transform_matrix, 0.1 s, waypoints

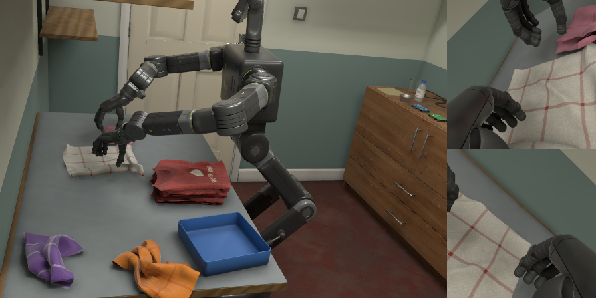R 537 53 88, 3 0 -100, 99 14 3, 36, tips 15 22 125, 21 72 125, 4 72 125, -12 73 122, -28 74 109. L 534 231 54, 12 -15 -98, -63 75 -19, 60, tips 15 -9 124, 21 -84 125, 4 -84 125, -12 -85 121, -27 -87 109. Base. Camera 586 1742 784, -26 -88 -40, -96 23 13
right matrix: -0.136 0.990 0.032 0.537 0.991 0.136 0.005 0.053 0.000 0.032 -0.999 0.088; gripper: 0.036; thumb: 0.015 0.022 0.125; index: 0.021 0.072 0.125; middle: 0.004 0.072 0.125; ring: -0.012 0.073 0.122; little: -0.028 0.074 0.109
left matrix: -0.765 -0.633 0.122 0.534 -0.644 0.749 -0.151 0.231 0.004 -0.194 -0.981 0.054; gripper: 0.060; thumb: 0.015 -0.009 0.124; index: 0.021 -0.084 0.125; middle: 0.004 -0.084 0.125; ring: -0.012 -0.085 0.121; little: -0.027 -0.087 0.109
base: 0.000 0.000 0.000

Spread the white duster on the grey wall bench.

right matrix: -0.141 0.989 0.032 0.536 0.990 0.141 0.004 0.053 0.000 0.033 -0.999 0.088; ring: -0.013 0.073 0.122
left matrix: -0.765 -0.632 0.121 0.539 -0.644 0.750 -0.152 0.229 0.005 -0.194 -0.981 0.054; gripper: 0.061; little: -0.027 -0.086 0.109
